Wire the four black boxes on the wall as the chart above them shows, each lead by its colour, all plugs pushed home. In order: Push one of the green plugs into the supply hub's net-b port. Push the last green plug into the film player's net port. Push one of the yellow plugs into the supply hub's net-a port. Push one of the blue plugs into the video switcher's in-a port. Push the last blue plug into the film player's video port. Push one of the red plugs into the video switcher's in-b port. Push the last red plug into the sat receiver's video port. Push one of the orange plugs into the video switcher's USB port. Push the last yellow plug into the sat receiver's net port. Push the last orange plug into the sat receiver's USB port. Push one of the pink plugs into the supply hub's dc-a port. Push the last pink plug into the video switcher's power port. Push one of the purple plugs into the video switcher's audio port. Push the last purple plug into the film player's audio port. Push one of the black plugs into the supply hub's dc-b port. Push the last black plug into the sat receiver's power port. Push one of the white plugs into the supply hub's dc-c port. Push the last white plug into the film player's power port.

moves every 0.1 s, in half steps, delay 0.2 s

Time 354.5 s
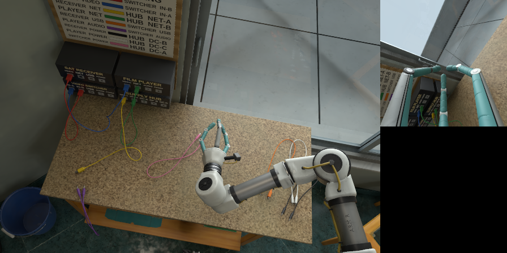C564 R550764383517530594492595471018t500485699i513508700m487508700e620713326

B500483500
B500490500
hold
hold
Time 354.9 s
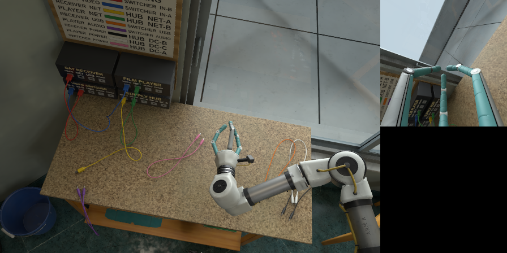C564 R559764382517530594492595471018t500485699i513508700m487508700e630713324

hold
hold
hold
hold
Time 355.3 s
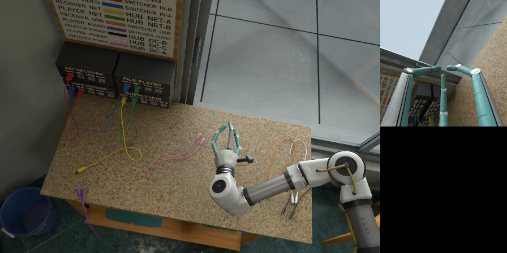C564 R558764382517530594492595471018t500485699i513508700m487508700e631713324

R507500495500494497500
R512502492498486496500
R525506487498474493500
R535506486497466492500
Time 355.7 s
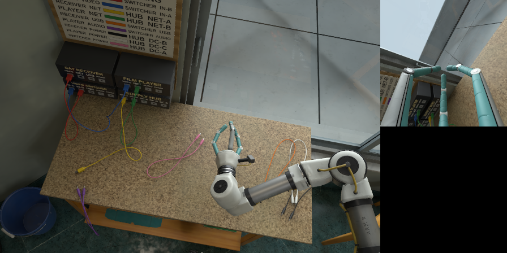C564 R559765382515530594494596471018t500485699i513508700m487508700e633713324

R542510481497460489500
R544508481497458489500
R544510481495456487500
R543510482494456489500e622472467
